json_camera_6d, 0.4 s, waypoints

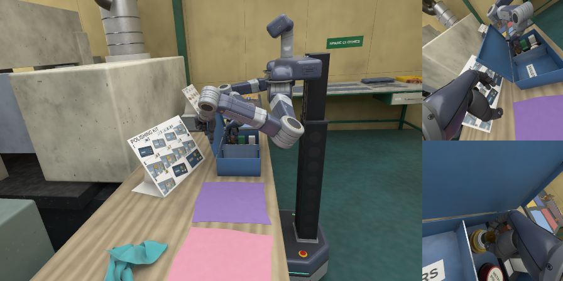R 128 1 1428, 8 93 35, -57 -25 78, 21, tips 16 28 124, 24 64 126, 6 64 125, -10 43 56, -22 42 51. L -6 -18 1007, 4 86 51, 20 49 -85, 55, tips 15 -12 124, 24 -82 125, 6 -82 125, -10 -40 66, -21 -40 60. Base. Camera 603, -8 -93 -35
{"right": {"position": [0.128, 0.001, 1.428], "rotation": [-0.817, 0.259, -0.516, -0.572, -0.247, 0.782], "gripper": 0.021, "thumb": [0.016, 0.028, 0.124], "index": [0.024, 0.064, 0.126], "middle": [0.006, 0.064, 0.125], "ring": [-0.010, 0.043, 0.056], "little": [-0.022, 0.042, 0.051]}, "left": {"position": [-0.006, -0.018, 1.007], "rotation": [0.979, -0.136, 0.151, 0.199, 0.492, -0.847], "gripper": 0.055, "thumb": [0.015, -0.012, 0.124], "index": [0.024, -0.082, 0.125], "middle": [0.006, -0.082, 0.125], "ring": [-0.010, -0.040, 0.066], "little": [-0.021, -0.040, 0.060]}, "base": [0.000, 0.000, 0.000]}

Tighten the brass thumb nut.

{"right": {"position": [0.128, 0.002, 1.428], "rotation": [-0.912, 0.208, -0.352, -0.402, -0.293, 0.868], "gripper": 0.007, "thumb": [0.017, 0.042, 0.120], "index": [0.022, 0.053, 0.123], "middle": [0.006, 0.058, 0.123], "ring": [-0.010, 0.043, 0.056], "little": [-0.021, 0.041, 0.051]}, "left": {"position": [-0.007, -0.018, 1.008], "rotation": [0.978, -0.142, 0.150, 0.201, 0.486, -0.850], "gripper": 0.055, "thumb": [0.015, -0.011, 0.125], "index": [0.024, -0.082, 0.125], "middle": [0.006, -0.081, 0.125], "ring": [-0.010, -0.040, 0.066], "little": [-0.021, -0.039, 0.060]}, "base": [0.000, 0.000, 0.000]}
